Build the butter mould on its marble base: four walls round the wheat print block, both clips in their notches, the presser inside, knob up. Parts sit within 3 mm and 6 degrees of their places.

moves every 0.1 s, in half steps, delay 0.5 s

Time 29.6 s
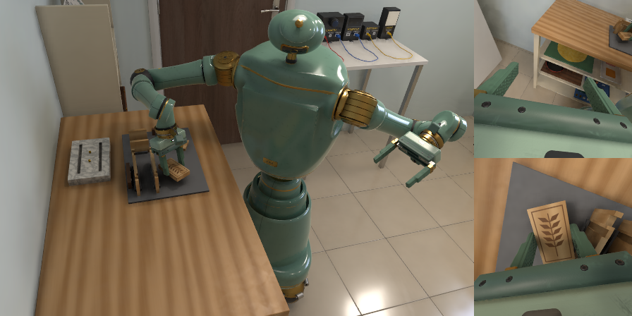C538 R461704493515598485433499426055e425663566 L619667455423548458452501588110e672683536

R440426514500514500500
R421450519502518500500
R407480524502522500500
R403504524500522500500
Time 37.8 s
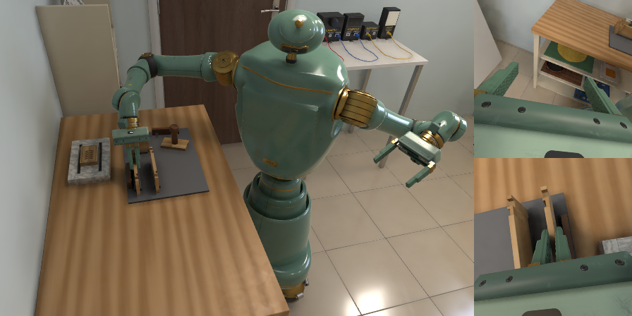C538 R430700488517579441404500473009e426658592 L619667455423548458452501588110e672683536

hold
hold
R500498500
hold
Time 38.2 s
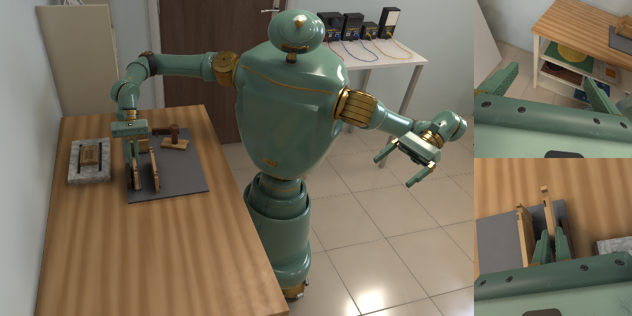C538 R430693487517579441404500473009e426657592 L619666455423548458452501588110e672683536

R500496502
R492482504502502498500
R476468509
R449472520502500498500
R423486529504500496500
R407492534504502496500
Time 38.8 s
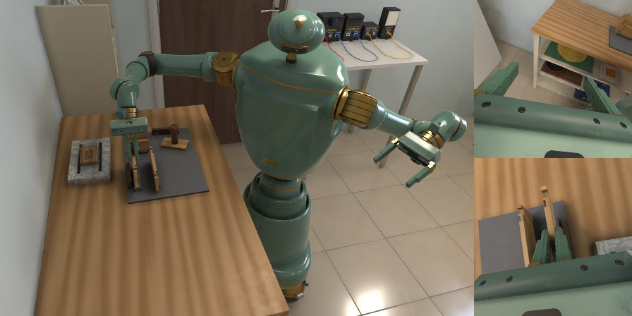C538 R430691487517579441404500473009e426656592 L619667455423548458452501588110e672683536

R405492534504502496500
R407492534506502496500
R407492534506502496500
R405492534504502496500
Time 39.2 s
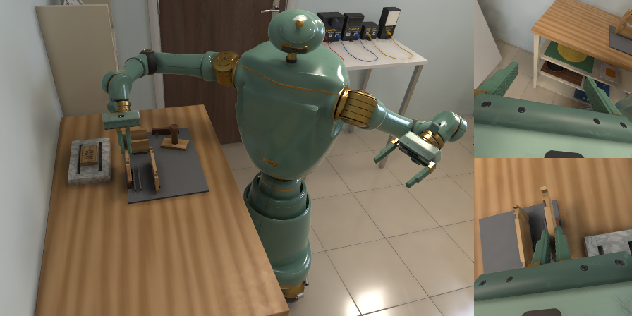C538 R422687491518579442404502473009e426655592 L619667455423548458452501588110e672683536

R405492534504502496500
R407494532506502496500
R415498529506502496500
R445512518
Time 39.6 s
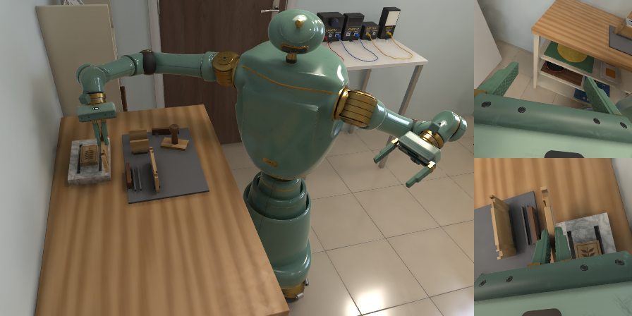C538 R401685498521580444404507474009e426654591 L619666455423548458452501588110e672683536

R472524509
R490524504
R496516502
hold
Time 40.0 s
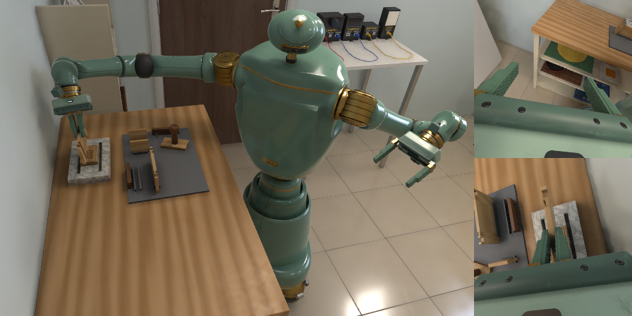C538 R381684505524581446404512475009e424653581 L619666455423548457452501588110e672683536

R500502500
R502500500
hold
hold
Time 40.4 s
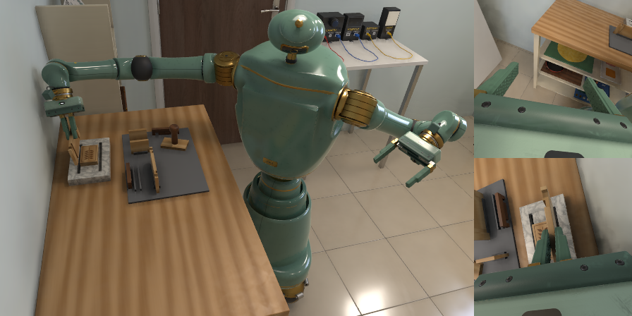C538 R376688507523582447404512476009e424653574 L619666455423548458452501588110e672683536

R500508500
R500518498498500498500
R502524498
R502522500
R504516502
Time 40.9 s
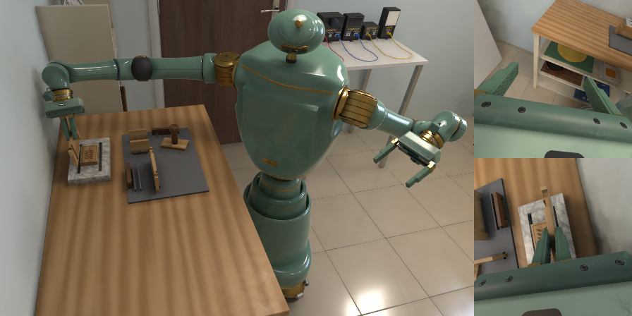C538 R376689507523582447404512476009e424653574 L619666455423548458452501588110e672683536

R502510502
R502508500
R502506498
R500504496
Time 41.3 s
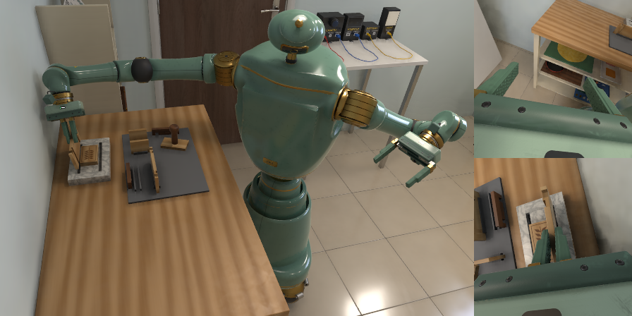C538 R376692507524581446404513476009e424655574 L619667455423548458452501588110e672683536

R498504496
R500506498498500506500
R502510502494500512500
R506510506489500514500
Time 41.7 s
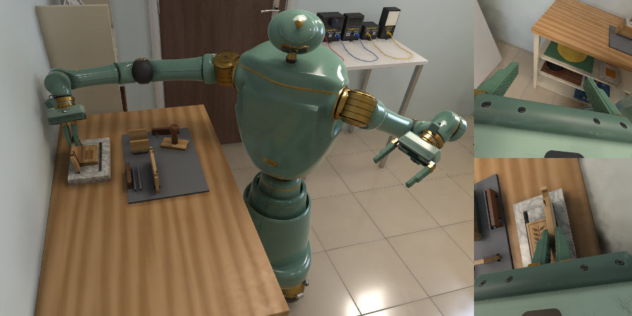C538 R376695507524581446404512476009e424656575 L619666455423548458452501588110e672683536

R508508508489500514500
R506506506492500510500
R504504504
R502504504
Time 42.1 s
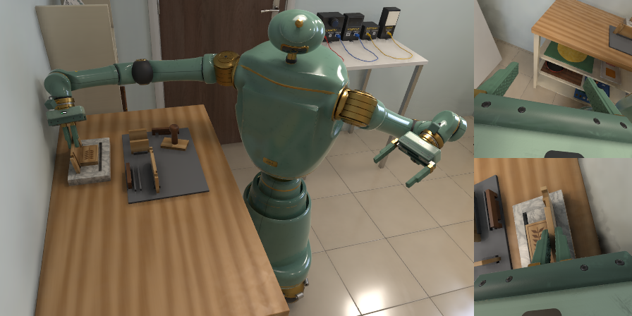C538 R376696506523581446404511476009e424657575 L619667455423548458452501588110e672683536

R500506502
hold
hold
hold
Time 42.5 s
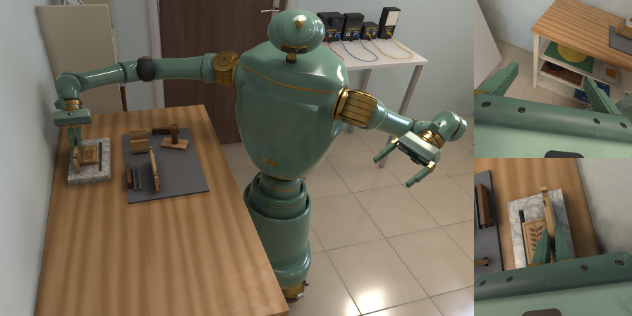C538 R377698507515579440403499475009e425659585 L619666455423548458452501588110e672683536

R500502502502500500517
hold
hold
hold
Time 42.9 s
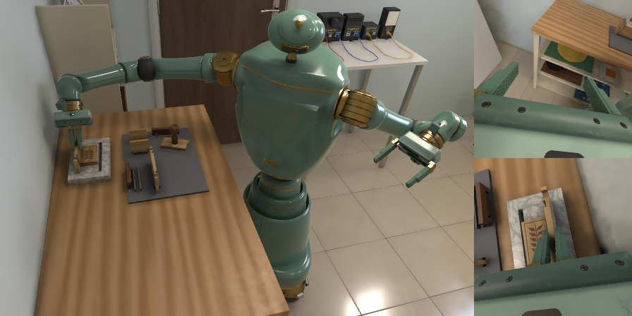C538 R377699507515578439403499475009e425659586 L619667455423548458452501588110e672683536

hold
hold
R500476500
R502448500
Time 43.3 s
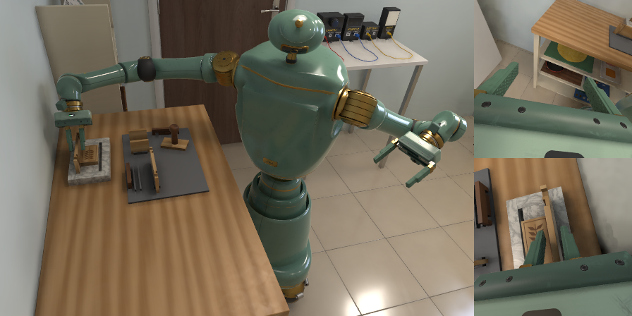C538 R377700507515579440403500475026e425659586 L619667455423548458452501588110e672683536

R510424500
R524416497
R546424494
R570442491500498500503
R588470489
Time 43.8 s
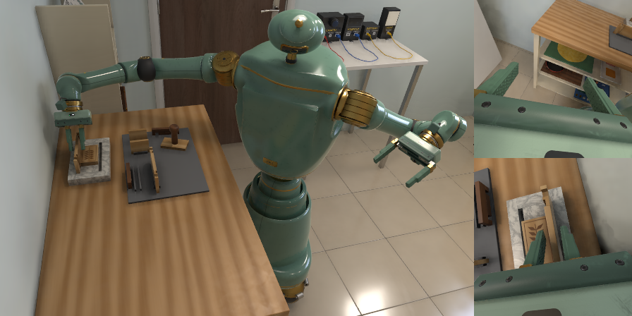C538 R377698507515579440403500475026e425659586 L619667455423548458452501588110e672683536

R596494486
R600510486
R600516486500498498503
R600516486
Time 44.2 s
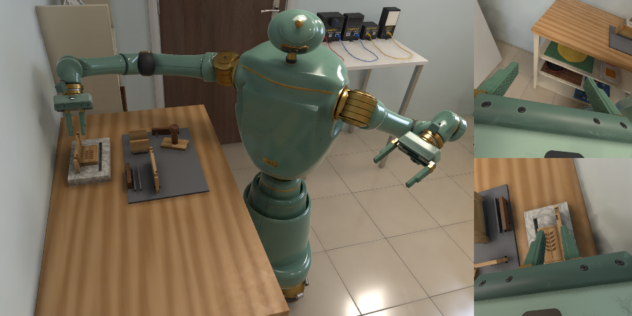C538 R384680506515579440403499475026e426653591 L619667455423548458452501588110e672683536

R601516484
R599518484500498498500
R598518486500498498503
R596516486500498498500
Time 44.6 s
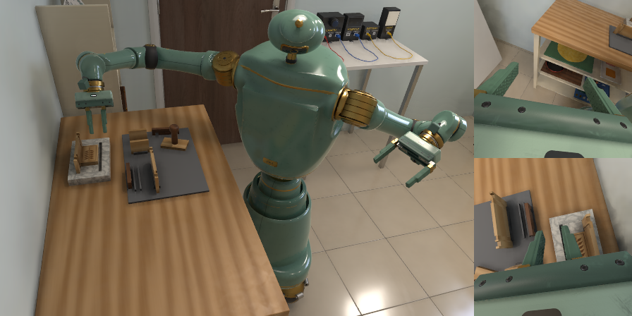C538 R402679503515579440403499475029e428651598 L619667455423548458452501588110e672683536

R590516487
R564520490
R536526495
R514522499
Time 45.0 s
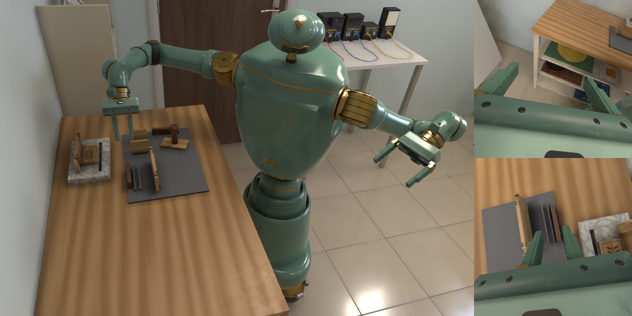C538 R423682500515579440403499474032e429649603 L619667455423548458452501588110e672683536

R504514502
hold
hold
hold
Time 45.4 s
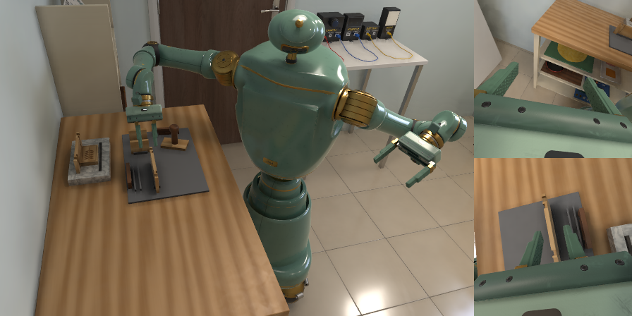C538 R441686497516579441404500474035e429651602 L619667455423548458452501588110e672683536

R502522490500498500500
R505542480498498500500
R507546476e493516478
R505540480
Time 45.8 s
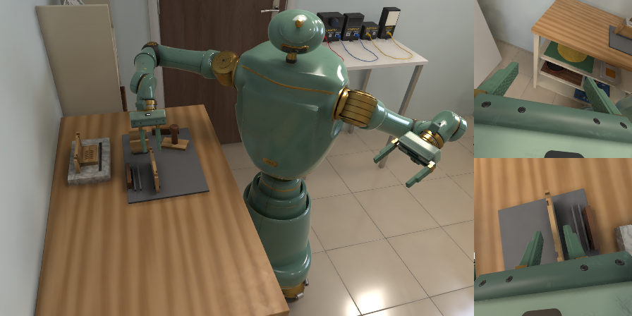C538 R443689497517579441404500473035e429651602 L619666455423548458452501588110e672683536

R503526486
R504516494
R502506498
hold
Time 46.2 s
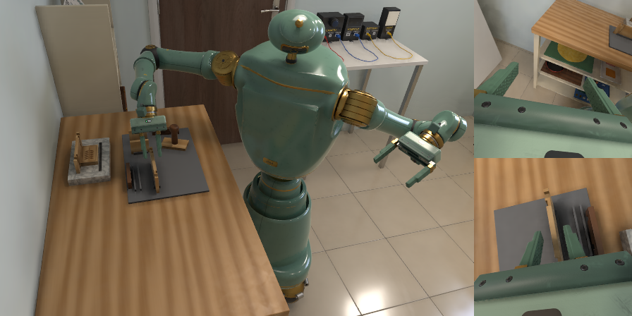C538 R443695494517578440404500472035e428653600 L619667455423548458452501588110e672683536

hold
R500498500500500502465
hold
R502498500500500500500
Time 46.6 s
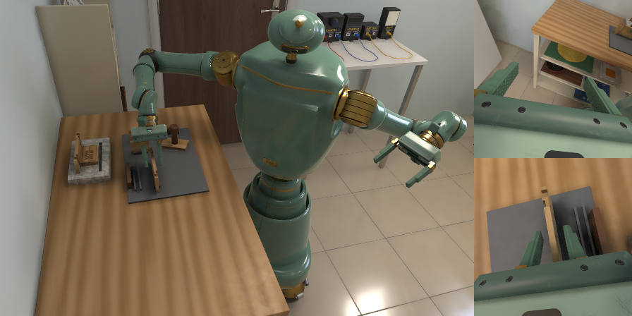C538 R444701492517578440404500472035e427656596 L619666455423548458452501588110e672683536

hold
R500500500
hold
hold
R500482502
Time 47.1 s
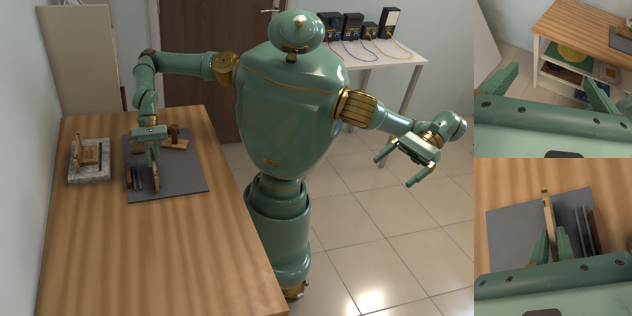C538 R444701492517579440404499473010e427656596 L619667455423548458452501588110e672683536

R500464502
R500460500
R500468500
R500476500
R500484500
hold
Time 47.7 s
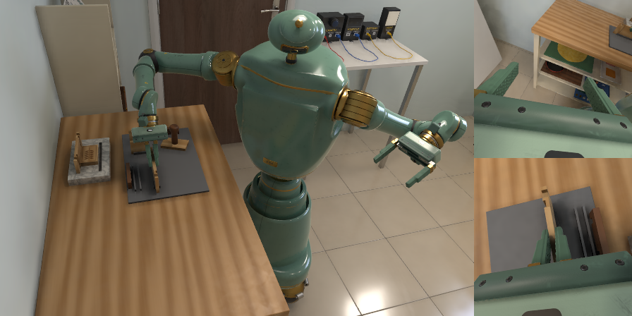C538 R444699492517578440404500473009e427656596 L619667455423548458452501588110e672683536

hold
hold
R494490500500506500500
R486484499500514500500
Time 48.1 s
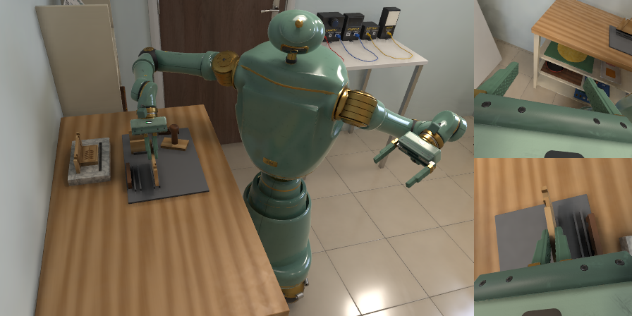C538 R444692492517578440404500473009e427654596 L619667455423548458452501588110e672683536

R474486495500526498500
R466492493500534498500
R462494493502536498500
R462494493502536498500
R460496494500538500500
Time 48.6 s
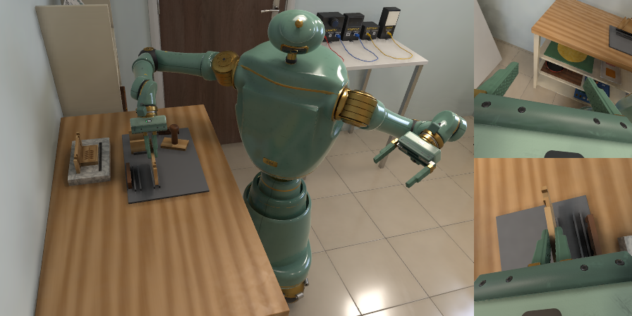C538 R444691491516578440403500474009e427654596 L619667455423548458452501588110e672683536

R462496495500538500500
R464496497500538498500
R466496499500538498500
R466496501500538498500
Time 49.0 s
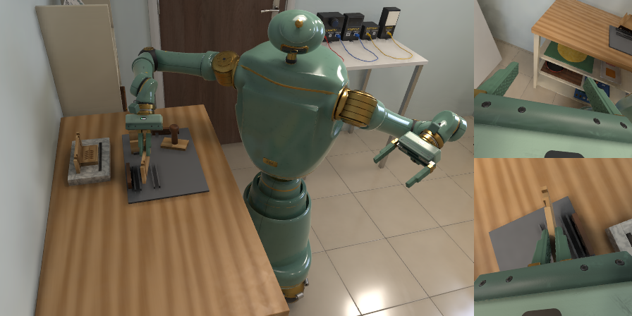C538 R437689490504579439400502496009e427654595 L619666455423548458452501588110e672683536

R468494501500538498500
R470494503500538498500
R472496505500538498500
R476496507500538498500
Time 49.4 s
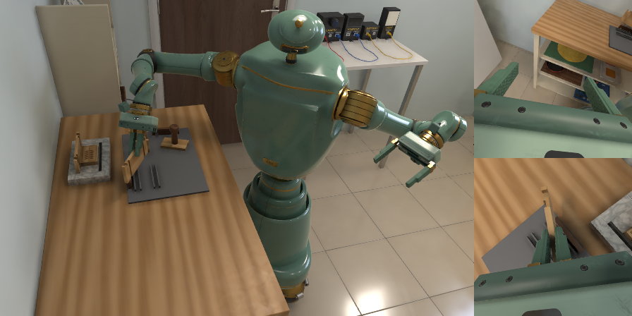C538 R429688489488579440403503524009e426655593 L619666455423548458452501588110e672683536

R476496509500536500500
R476496509498536500500
R478496511498538498500
R478496513498538498500
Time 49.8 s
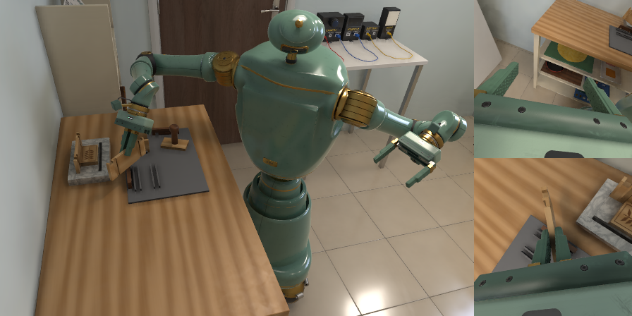C538 R422688489473580446414505550009e426656589 L619667455423548458452501588110e672683536

R480494513500538498500
R480496513500538498500
R482496513498536498500e497480478
R482496513498536500500e495462484
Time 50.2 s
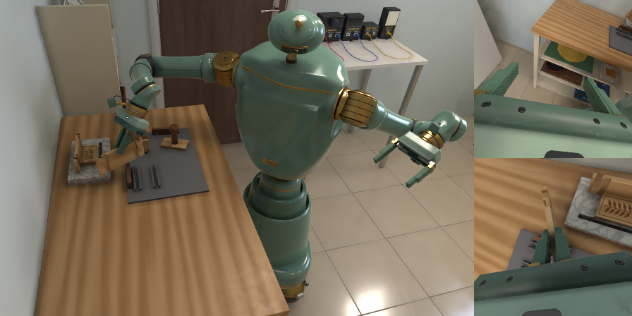C538 R416687491460580454431506572009e425657586 L619667455423548458452501588110e672683536

R483494515498538500500e495456484
R485494517498538498500e497460482
R485494517498536498500e499464480
R487496517498536500500e499470482
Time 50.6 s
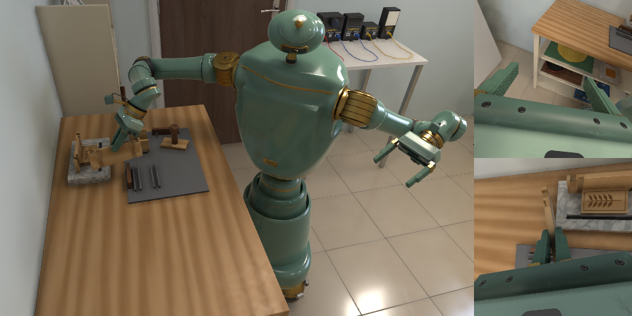C538 R412686494450580467454508588009e424657581 L619667455423548458452501588110e672683536

R487496517498538500500e501474476
R487496517498538498500e501472478
R487496517498536498500e501476482
R489494518498538500500e501482482
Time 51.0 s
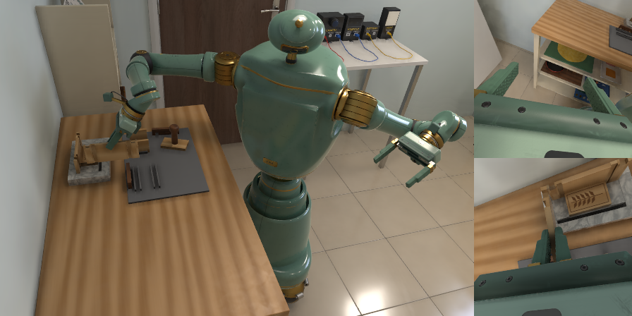C538 R407685497443580482484510598009e423647577 L619667455423548458452501588110e672683536

R491494518498536500500e503478478
R489496518498536500500e503476482
R489496516498538500500e505470478
R491496516498538500500e505472478
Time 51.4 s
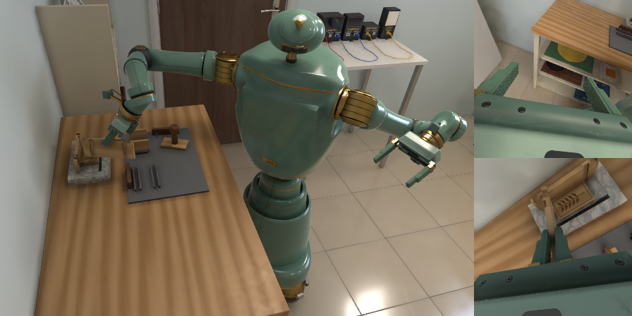C538 R405685500441580495508512599009e424643573 L619667455423548457452501588110e672683536

R491494516498538502500e505470480
R491496518498536502500e505472480
R491494516498536500500e509470482 Le500498498
R491494518498538500500e509472480
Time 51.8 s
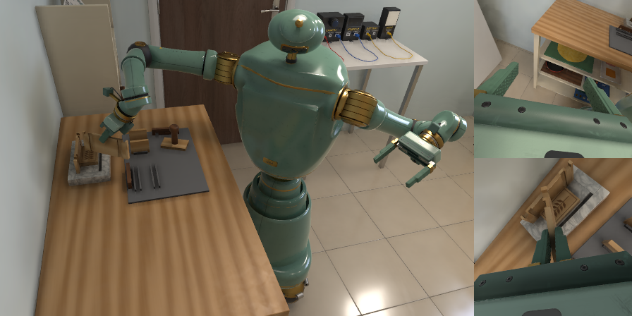C538 R402684504442581510535513593009e424638570 L619666455423548458452501588110e672683536

R491496518498538502500
R491496516498536502500e507484482
R493496514498536502500
R493492514498536502500
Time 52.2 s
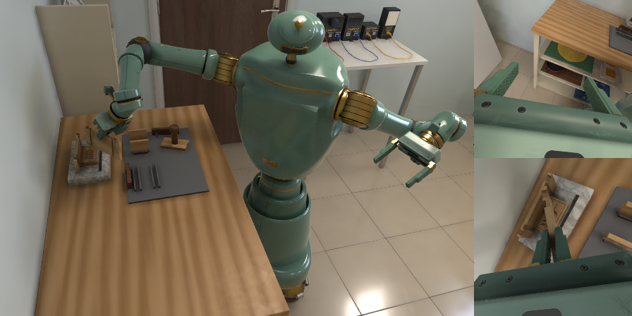C538 R400684507446580525559515579009e425632565 L619667454423548458452501588110e672683536

R493494516498536502500
R493496516500536502500
R493500514500534502500
R496514508500526502500
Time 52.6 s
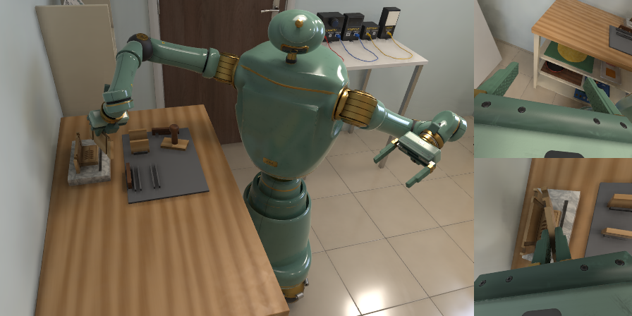C538 R397683511456580539581517557009e427627560 L619667455423548458452501588110e672684535

R498526506498514502500
R498524504
R500516502
R502508500500500498500
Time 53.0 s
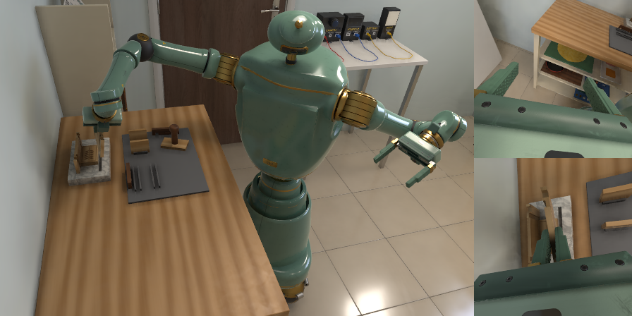C538 R396682515467580550593518533009e428627557 L619666455423548457452501588110e672684535

hold
R500498500500500500500
hold
hold
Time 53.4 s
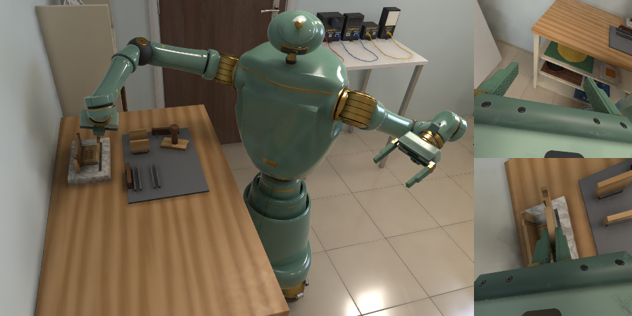C538 R395686516471580552595519523009e427630557 L619667455423548458452501588110e672684535

R502506502
R504514502498498500500
R502518502
R500518500
R500520500
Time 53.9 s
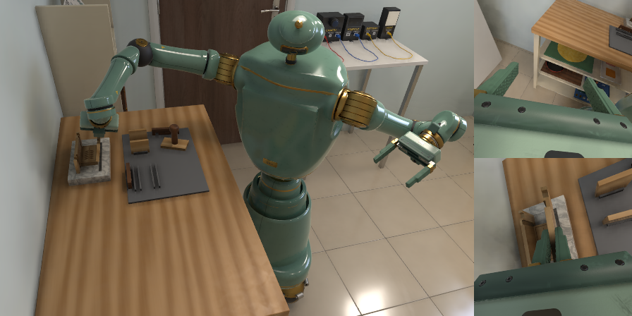C538 R395687516471580552595519523009e427630556 L619666455423548458452501588110e672684535

R498520500
R498518500
R498510500
R498506500
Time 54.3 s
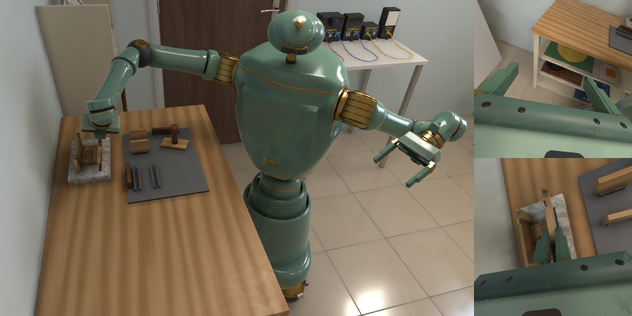C538 R396690516471581551595519524009e427632557 L619666455423548458452501588110e672684535

R500506502
R502504504
R502502506500500498500
R498504502506500490500
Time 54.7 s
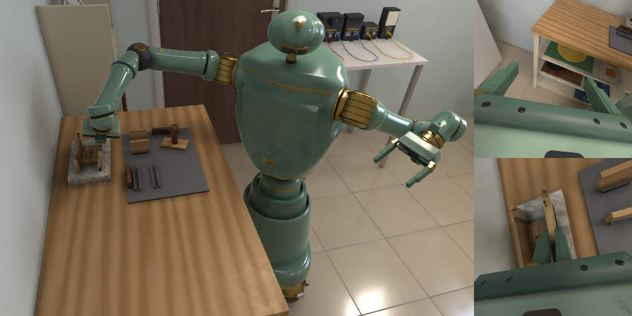C538 R395694516471581551595519524009e426635557 L619666455423548458452501588110e672684535

R494506498511500480500
R492510496513500477500
R492510494511500480500
R496508496508500488500
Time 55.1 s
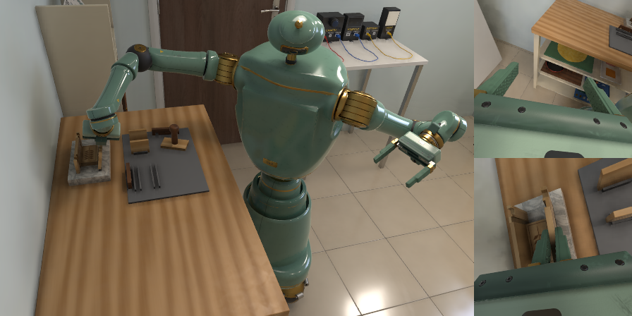C538 R395696516471581551595519524009e426635557 L619667455423548458452501588110e672684535

R498506498504500496500
R500506498
R500504500
R500502500
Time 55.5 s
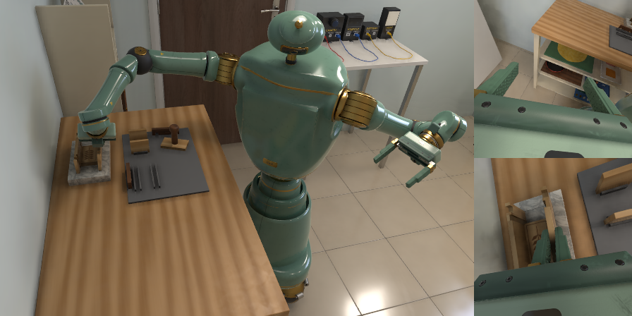C538 R394697515480580556597506525009e427636551 L619667454423548458452501588110e672684535

hold
hold
R502500500500500500517
hold
